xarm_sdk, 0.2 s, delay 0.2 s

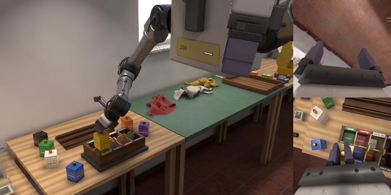R 322 -339 186, 30 -57 -77, -88 -47 0, 14. L 428 420 670, 19 -2 -98, -77 -62 -13, 94. Camera 797 691 785, -54 -76 -37, -81 58 0
right.set_servo_cartesian([322.1, -339.4, 186.4, -179.9, -40.0, -62.1])
right.set_gripper_position(125)
left.set_servo_cartesian([428.5, 419.6, 669.6, -172.3, -7.7, -52.0])
left.set_gripper_position(850)

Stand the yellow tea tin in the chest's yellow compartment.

right.set_servo_cartesian([322.0, -340.7, 178.5, -180.5, -40.0, -62.4])
right.set_gripper_position(1)
left.set_servo_cartesian([428.4, 419.6, 669.6, -172.3, -7.7, -51.9])
